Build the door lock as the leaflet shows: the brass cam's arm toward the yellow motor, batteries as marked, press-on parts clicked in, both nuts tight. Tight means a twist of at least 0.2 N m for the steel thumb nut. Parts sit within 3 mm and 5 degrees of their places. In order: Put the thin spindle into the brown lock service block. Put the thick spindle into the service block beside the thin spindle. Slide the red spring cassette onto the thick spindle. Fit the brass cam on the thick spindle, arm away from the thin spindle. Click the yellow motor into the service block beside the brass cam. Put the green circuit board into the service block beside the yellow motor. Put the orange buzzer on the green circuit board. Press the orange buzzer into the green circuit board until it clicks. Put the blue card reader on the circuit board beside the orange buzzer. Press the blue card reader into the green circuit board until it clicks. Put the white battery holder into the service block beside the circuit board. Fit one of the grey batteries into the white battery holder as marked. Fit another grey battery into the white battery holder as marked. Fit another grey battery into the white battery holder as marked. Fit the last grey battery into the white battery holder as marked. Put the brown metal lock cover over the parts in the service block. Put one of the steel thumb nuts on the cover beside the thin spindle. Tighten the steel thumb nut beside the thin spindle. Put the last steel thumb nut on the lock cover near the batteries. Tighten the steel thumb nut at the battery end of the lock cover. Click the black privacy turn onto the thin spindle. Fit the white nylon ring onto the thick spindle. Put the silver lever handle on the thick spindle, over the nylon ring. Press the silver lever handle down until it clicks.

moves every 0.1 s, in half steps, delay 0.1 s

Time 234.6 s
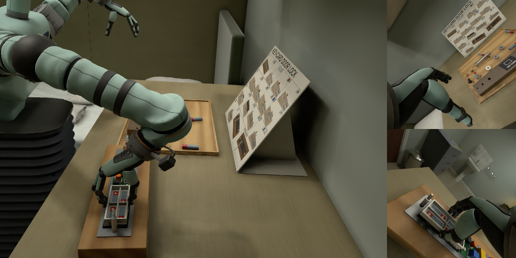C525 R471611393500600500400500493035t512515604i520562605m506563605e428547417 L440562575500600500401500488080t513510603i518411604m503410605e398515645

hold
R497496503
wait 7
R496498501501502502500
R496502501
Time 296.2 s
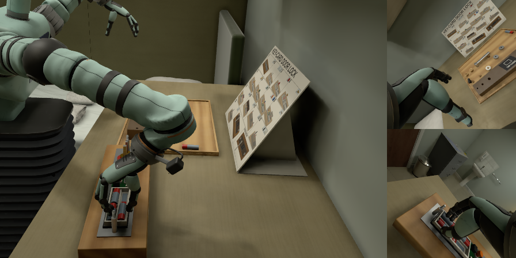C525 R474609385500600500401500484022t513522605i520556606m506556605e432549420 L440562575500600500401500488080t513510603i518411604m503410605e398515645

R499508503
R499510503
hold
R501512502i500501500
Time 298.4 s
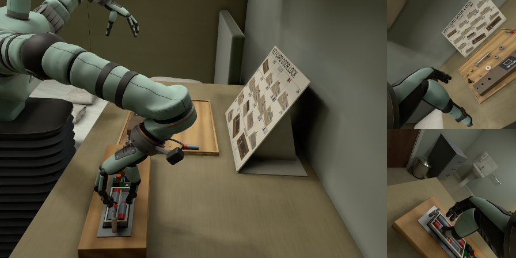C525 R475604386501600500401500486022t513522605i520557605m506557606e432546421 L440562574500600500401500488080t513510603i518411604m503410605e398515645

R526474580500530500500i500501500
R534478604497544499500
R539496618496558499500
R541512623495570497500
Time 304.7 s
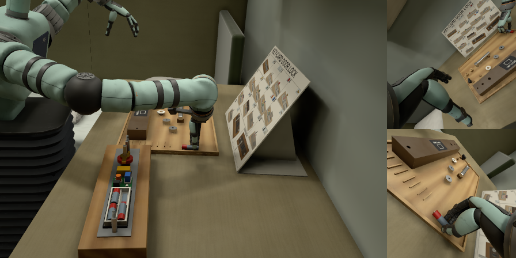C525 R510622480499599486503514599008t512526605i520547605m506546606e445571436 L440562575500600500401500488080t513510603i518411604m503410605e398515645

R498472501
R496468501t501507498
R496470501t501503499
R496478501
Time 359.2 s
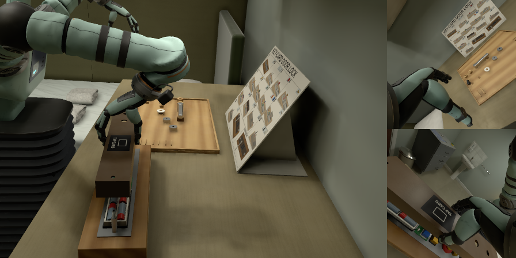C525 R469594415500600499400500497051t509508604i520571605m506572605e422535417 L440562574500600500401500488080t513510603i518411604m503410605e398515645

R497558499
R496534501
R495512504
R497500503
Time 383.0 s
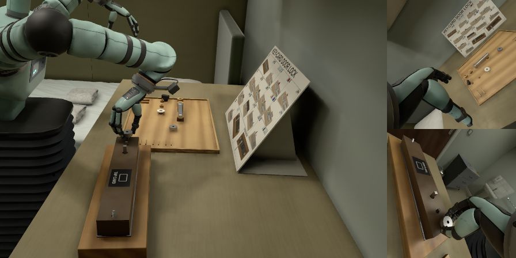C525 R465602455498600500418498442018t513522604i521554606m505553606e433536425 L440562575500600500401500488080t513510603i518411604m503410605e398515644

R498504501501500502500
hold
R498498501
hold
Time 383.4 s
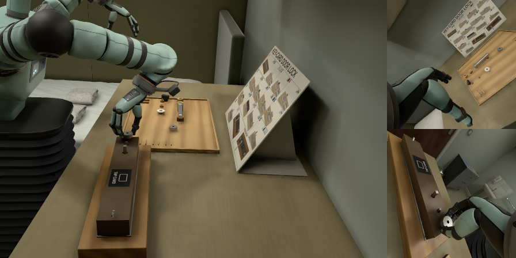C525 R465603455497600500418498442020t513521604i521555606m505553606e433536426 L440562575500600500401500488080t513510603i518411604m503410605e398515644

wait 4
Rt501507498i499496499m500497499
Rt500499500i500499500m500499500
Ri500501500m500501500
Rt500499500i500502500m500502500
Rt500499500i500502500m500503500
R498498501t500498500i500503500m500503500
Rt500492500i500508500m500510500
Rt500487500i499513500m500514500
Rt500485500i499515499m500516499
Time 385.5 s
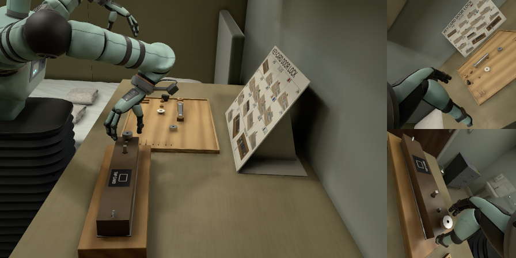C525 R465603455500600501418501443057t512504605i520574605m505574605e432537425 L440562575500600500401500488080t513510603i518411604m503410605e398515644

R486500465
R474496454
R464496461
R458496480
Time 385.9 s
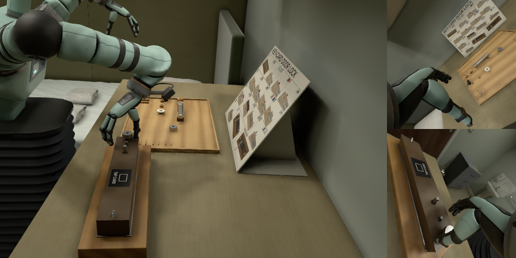C525 R462604448501600501418501443060t513502605i520574605m506574605e426536419 L440562575500600500401500488080t513510603i518411604m503410605e398515645

R454496500
R463496521t496505500
R476496535t491504499
R497496541t491501499
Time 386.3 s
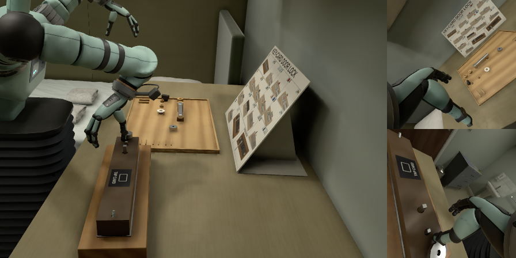C525 R454604448501600501418501443054t518507605i520574605m506574605e423537417 L440562574500600500401500488080t513510603i518411604m503410605e398515644

R518498536t493498499
R532498519t499497500
R533498498t502497500
R525496479
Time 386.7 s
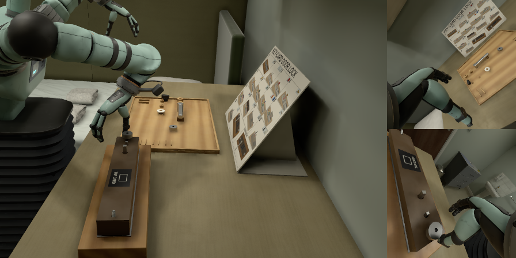C525 R459604454501600500418501443056t509506604i520574605m506574605e428537421 L441562575500600500401500488080t513510603i518411604m503410605e398515644

R512496467t504500501
R494496464t506502501
R477498468t506505501
R464498480t503508501
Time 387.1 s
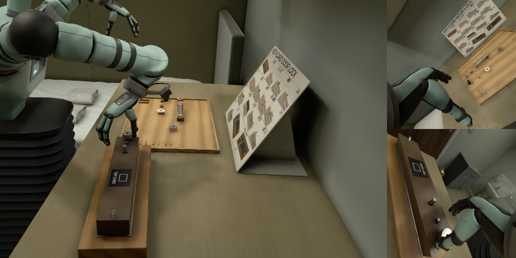C525 R461604447501600500418501443064t514498604i520574605m506574605e425536418 L441562575500600500401500488080t513510603i518411604m503410605e398515645

R458496501t500510501
R467496521t497508500
R480496536t494505500
R500496538
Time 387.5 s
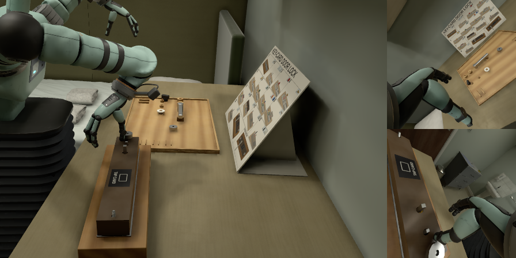C525 R454604448501600500418501443053t517509605i520574605m506574605e423537417 L440562574500600500401500488080t513510603i518411604m503410605e398515644

R519498532t495498500
R528498516t498496499
R533498498t500493499
R527496480t502494500
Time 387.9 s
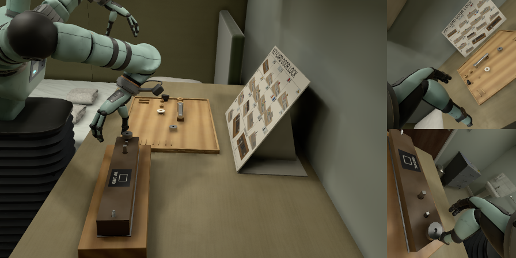C525 R458604454501600500418501443053t509508604i520574605m506574605e428537421 L440562575500600500401500488080t513510603i518411604m503410605e398515644

R514496466t505495500
R496498461t507499501
R476498466t507503501
R462496481t504506501
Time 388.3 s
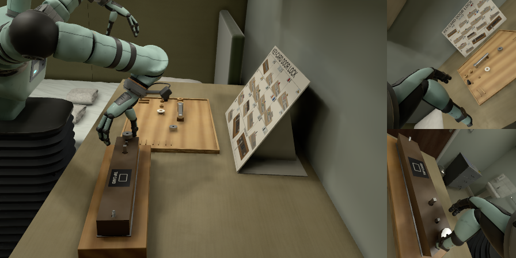C525 R461604447501600500418501443064t514498604i520574605m506574605e425537418 L441562575500600500401500488080t513510603i518411604m503410605e398515645

R458496501t500508500
R466496520t497508500
R480496536t493505500
R499498540t492502500
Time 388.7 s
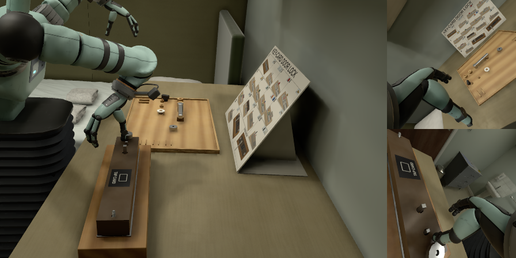C525 R454604448501600500418501443054t519507604i520574605m506574605e423537417 L440562574500600500401500488080t513510603i518411604m503410605e398515644

R518498534t492498500
R529498518t495495500
R535498497t498493500
R527498480t500494500
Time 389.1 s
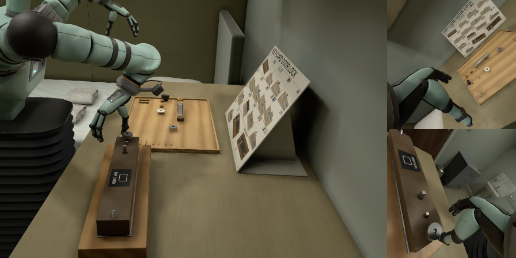C525 R459604453501600500418501443054t509508604i520574605m506574605e428537421 L440562575500600500401500488080t513510603i518411604m503410605e398515644

R512496467t504495500
R494496462t506499500
R476498466t508503501
R462496481t505506501
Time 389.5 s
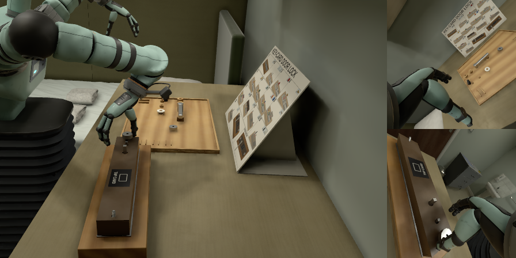C525 R461604447501600500418501443064t512498604i520574605m506574605e425537418 L441562575500600500401500488080t513510603i518411604m503410605e398515645

R456496502t500508501
R465496520t497508500
R478496537t493506500
R499496540t492502500
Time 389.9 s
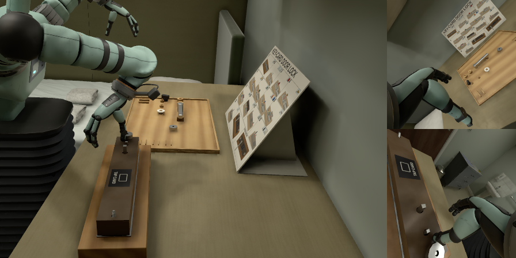C525 R454604448501600500418501443054t518507605i520574605m506574605e423537417 L440562574500600500401500488080t513510603i518411604m503410605e398515644

R520498534t496499500
R531498517t498497500
R532498496t501496500
R525496479
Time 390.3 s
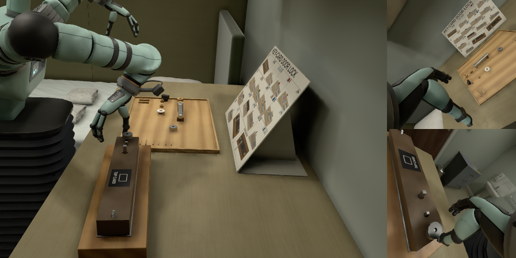C525 R459604454500600500418501443055t510507604i520574605m506574605e428537421 L441562575500600500401500488080t513510603i518411604m503410605e398515644

R514496466t504498500
R496498461t506501500
R475498464t507504500
R461496479t504507500
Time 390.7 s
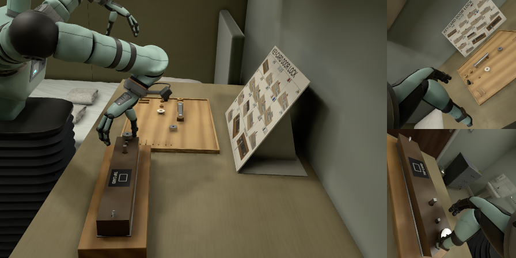C525 R461604447501600500418501443063t514499604i520574605m506574605e425537418 L441562575500600500401500488080t513510603i518411604m503410605e398515645

R456496500t500507500
R465496520t497505500
R481496538t496502500
R501498540t497499500
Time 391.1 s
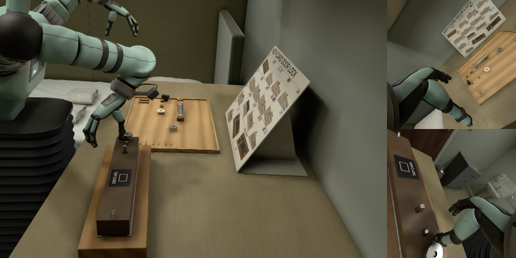C525 R453604448501600500418501443055t515506604i520574605m506574605e423537417 L440562574500600500401500488080t513510603i518411604m503410605e398515644

R521498531
R530498515
R535496497
R530496490t502498500
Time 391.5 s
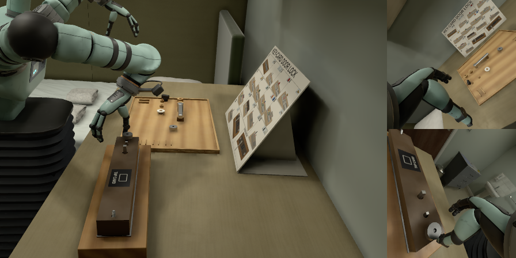C525 R458604454500600500418501443056t511505604i520574605m506574605e428537421 L440562575500600500401500488080t513510603i518411604m503410605e398515644

R518498496t504499501
R507498502t504500501
hold
Rt500501500
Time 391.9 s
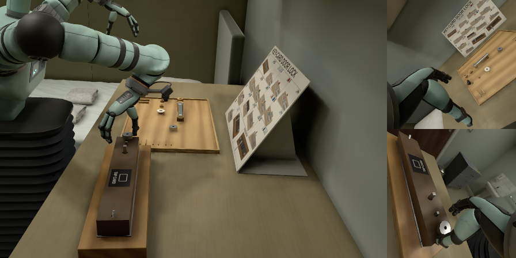C525 R462604453501600500418501443058t513504605i520574605m506574605e430537422 L440562575500600500401500488080t513510603i518411604m503410605e398515644

hold
R498496501
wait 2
R496498499
R494498494
R495496478
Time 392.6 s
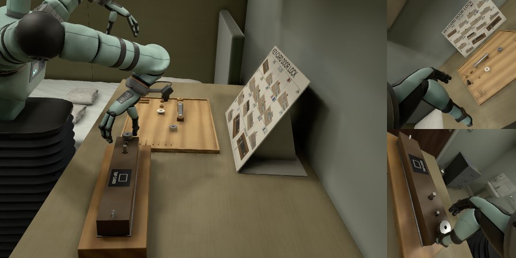C525 R462604453501600500418501443057t513505605i520574605m506574605e429537422 L440562575500600500401500488080t513510603i518411604m503410605e398515644

R494496464
R482498464
R466498473t501505500
R457496491t499507500
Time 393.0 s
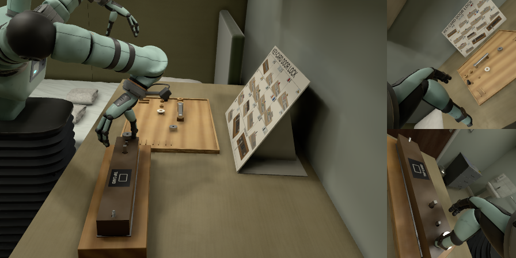C525 R460604446501600501418501443062t515499604i520574605m506574605e424537417 L441562575500600500401500488080t513510603i518411604m503410605e398515645

R458496512t497507500
R472496530t495505500
R490496541t497501500
R513498538t499499500e535494529
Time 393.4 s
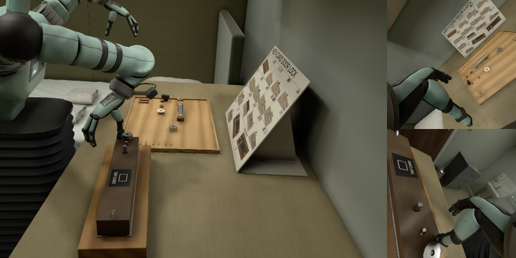C525 R453604449501600500418501443055t513507604i520574605m506574605e424537417 L440562575500600500401500488080t513510603i518411604m503410605e398515644

R528498527t500498500e535494530
R534496508
R534496487
R522496470
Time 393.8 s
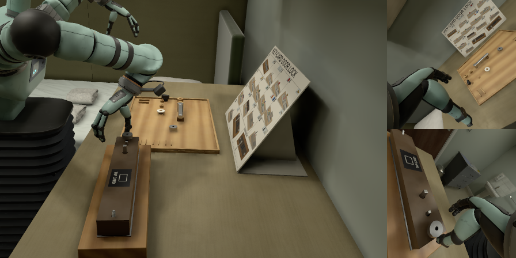C525 R460604453500600500418501443057t510505604i520574605m506574605e429536422 L440562575500600500401500488080t513510603i518411604m503410605e398515644

R506496460t504500501
R485498461t505502501
R467498469t505505501
R456496489t502508501
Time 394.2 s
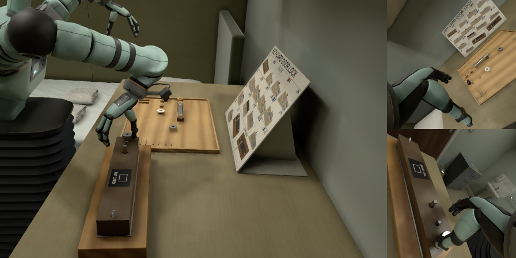C525 R460604446501600501418501443063t515498604i520574605m506574605e424536418 L441562575500600500401500488080t513510603i518411604m503410605e398515645

R456496513t499508500
R472496530t497504500
R490496541t497500500
R513498538t498498500
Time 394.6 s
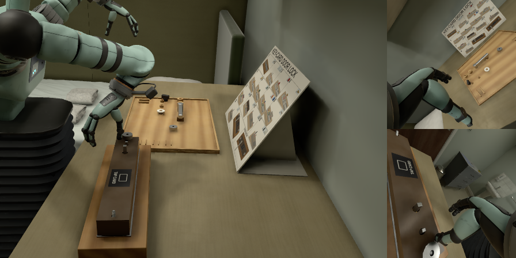C525 R453604449501600500418501443055t515507605i520574605m506574605e424536417 L440562575500600500401500488080t513510603i518411604m503410605e398515644

R528498527
R534498508
R535496486
R523496469t501499500
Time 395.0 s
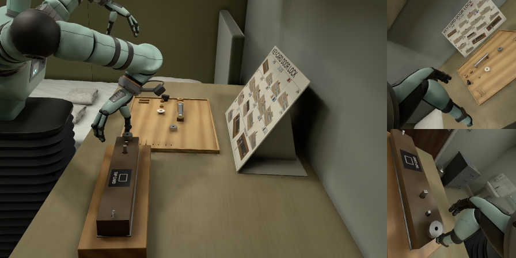C525 R460604453500600500418501443057t510505604i520574605m506574605e429536422 L440562575500600500401500488080t513510603i518411604m503410605e398515644

R506496460t504500500
R485498461
R465498471t504506500
R456496489t501507500
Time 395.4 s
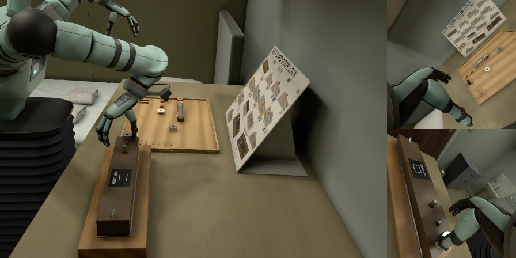C525 R460604446501600501418501443062t515499604i520574605m506574605e424536418 L441562575500600500401500488080t513510603i518411604m503410605e398515645

R455496511t498507500
R470496531
R490496541t498500500
R513498538
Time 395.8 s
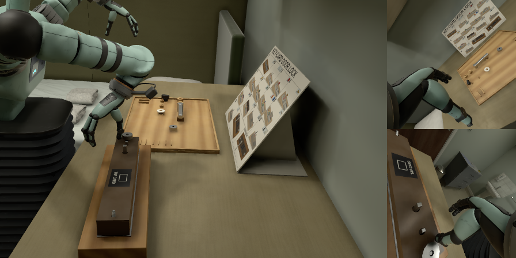C525 R453604449501600500418501443055t514506604i520574605m506574605e424536417 L440562575500600500401500488080t513510603i518411604m503410605e398515644

R528498529t499498500
R536498507
R535496486
R522496470
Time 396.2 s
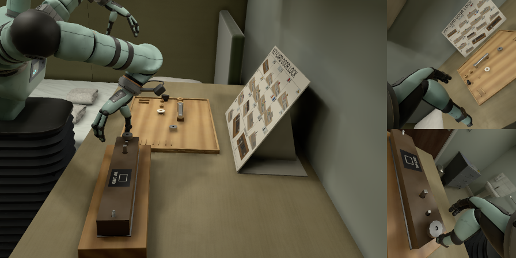C525 R460604453500600500418501443057t510504604i520574605m506574605e429536422 L440562575500600500401500488080t513510603i518411604m503410605e398515644

R506496460t503501501
R485498461t503503501
R465498470t503505501
R457496491t501507500
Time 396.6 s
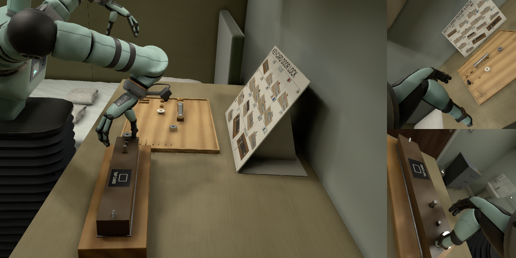C525 R460604446501600501418501443061t515500604i520574605m506574605e424536417 L441562575500600500401500488080t513510603i518411604m503410605e398515645

R458496514t499505500
R473496532t498503500
R490498541t498500500
R512498536t498499500
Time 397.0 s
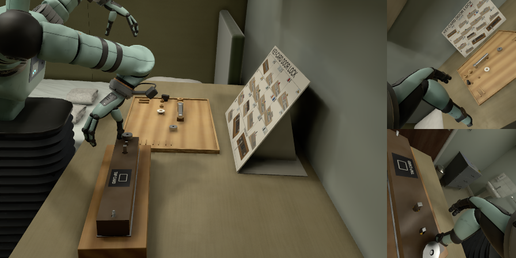C525 R453604449501600500418501443055t514506605i520574605m506574605e424536417 L440562575500600500401500488080t513510603i518411604m503410605e398515644

R528496527t499498500
R534496508
R534498489
R523498469
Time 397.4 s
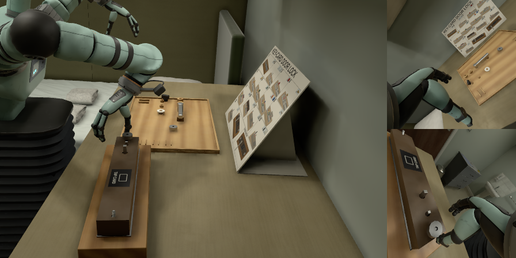C525 R460604453501600500418501443058t511504604i520574605m506574605e429536421 L440562575500600500401500488080t513510603i518411604m503410605e398515644

R507496458t503501500
R483496461
R466498473t502505500
R458496493t500506500
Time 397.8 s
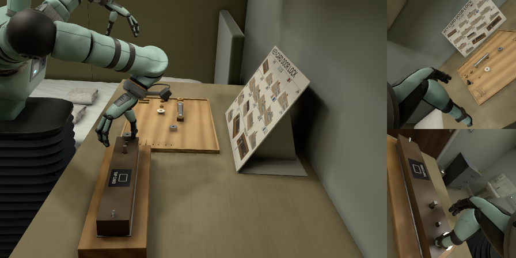C525 R460604446501600501418501443060t515501604i520574605m506574605e424536417 L441562575500600500401500488080t513510603i518411604m503410605e398515644

R458496514t499504500
R473496532t498501500
R490498541
R513498538t499499500
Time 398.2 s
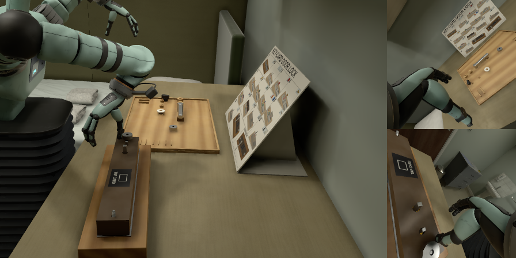C525 R453604449501600500418501443056t514506604i520574605m506574605e424536417 L440562575500600500401500488080t513510603i518411604m503410605e398515644

R528496527
R536496507e527494525
R535496486t500499500
R522498470
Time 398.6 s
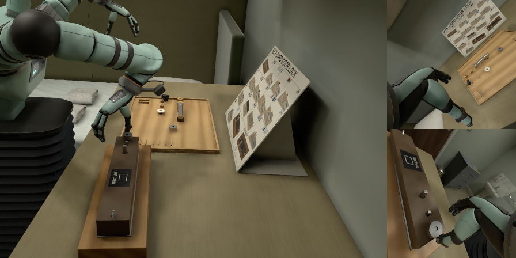C525 R460604453500600500418501443057t511504604i520574605m506574605e429535422 L440562575500600500401500488080t513510603i518411604m503410605e398515644

R506498460
R485498461t503503501
R465498470t502505501
R455496492t500506501
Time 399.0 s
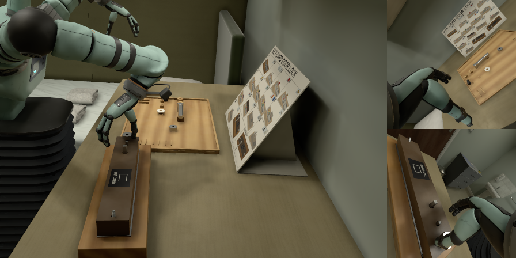C525 R460604446501600501418501443060t515501604i520574605m506574605e424535418 L441562575500600500401500488080t513510603i518411604m503410605e398515644

R458494514t499504500
R475496532t498502500
R492498540t498500499
R513498538
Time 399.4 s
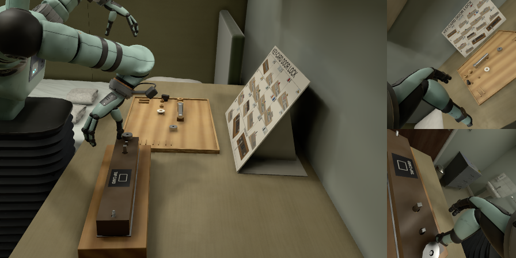C525 R453604449501600500418501443056t514506605i520574605m506574605e424536418 L440562575500600500401500488080t513510603i518411604m503410605e398515644

R528498527t499499500
R539496510
R543496496t501499500
R534496499
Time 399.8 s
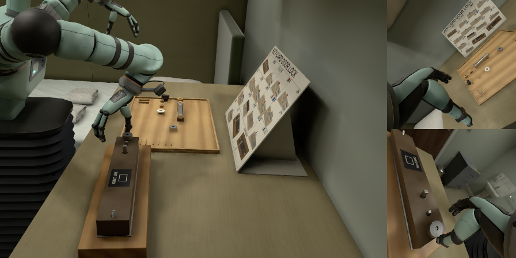C525 R460604454500600500418501443057t512505604i520574605m506574605e430536423 L440562575500600500401500488080t513510603i518411604m503410605e398515644

R521496508
R511496507
hold
hold
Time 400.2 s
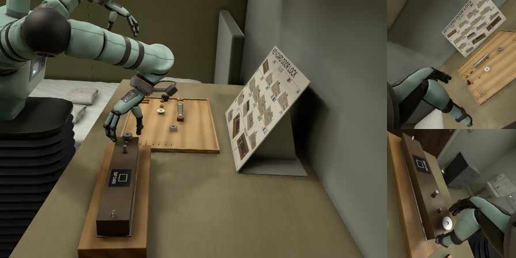C525 R465604455501600500418501443057t513505604i520574605m506574605e432536425 L440562575500600500401500488080t513510603i518411604m503410605e398515644

hold
R498498501
R498498501497500499500t500504500i500496500m500497500
R497496503487500492500t500506500i500494500m500492500
R496494506473500482500t500506500i500494500m500490500
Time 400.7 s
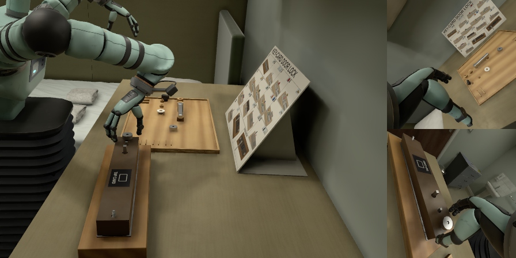C525 R465604454502600498418501443053t513506604i520572605m506572605e432535425 L440562575500600500401500488080t513510603i518411604m503410605e398515644

R495494510456500470500t500505500i500494500m500495500
R494496513448500463500t500505500i500495500m500496500
R495496510450500464500i500496500
R496498508461500471500t500501500i500499500m500499500
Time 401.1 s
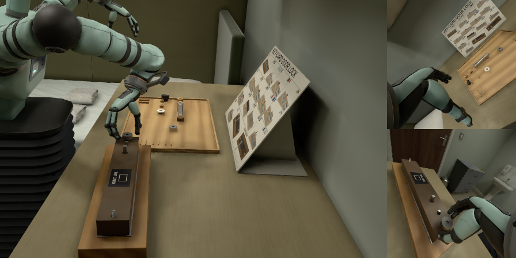C525 R465603455525591466418501442039t513513604i520565605m506564605e438534432 L440562575500600500401500488080t513510603i518411604m503410605e398515644

R497500505475500481500t500506500i500497500m500497500
R498502501487500492500t499500500i500500501m499500500
R497502499495500497500t500505500i500498500m500497500
Rt500499500i500499500m500501500
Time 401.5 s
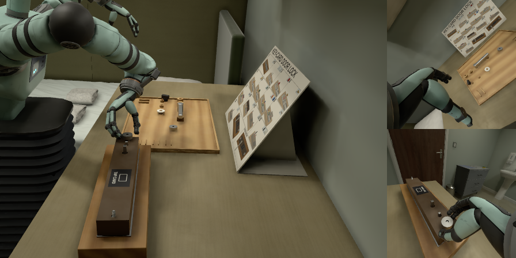C525 R465604456535580451418501442035t513516604i520564606m505562605e441534437 L440562575500600500401500488080t513510603i518411604m503410605e398515644

Ri500499500
Ri500501500
hold
hold
Rm500501501
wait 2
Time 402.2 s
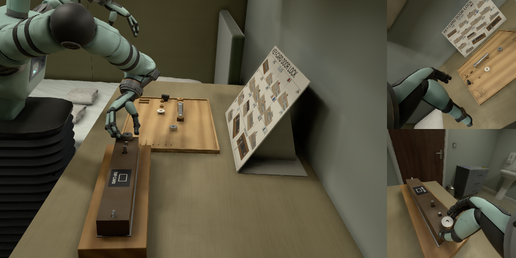C525 R465604456535580451418501442036t513515604i520563605m506563605e441534437 L440562575500600500401500488080t513510603i518411604m503410605e398515644

R497500499t500505500i500494500m500495500
R499502496498500501500t500511500i500489500m500489500
Rt500505500i500498500m499497500
Rt501515496i499494498m499492497
Rt502525491i498489496m499488495
